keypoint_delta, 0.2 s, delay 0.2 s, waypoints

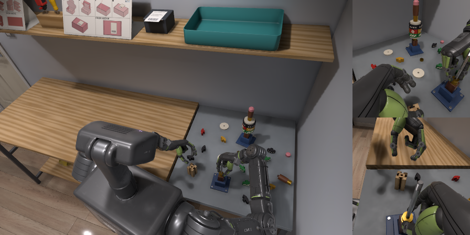R 112 1023 592, -32 91 -28, -64 1 77, 8, tips 15 29 124, 15 61 125, 6 43 68, -10 41 60, -22 40 55. L -36 979 658, 45 81 -38, -64 0 -77, 42, tips 15 -17 125, 23 -78 126, 6 -72 124, -10 -40 66, -22 -39 60. Base. Camera 1889, -8 72 69, 99 11 0

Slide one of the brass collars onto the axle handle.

R500500500495500507506499494t500505499i501496499m501500500r500500499l500500500 L501500501485500483513500513t500526499i493475499m500528461r500500500l501500499 B500500500
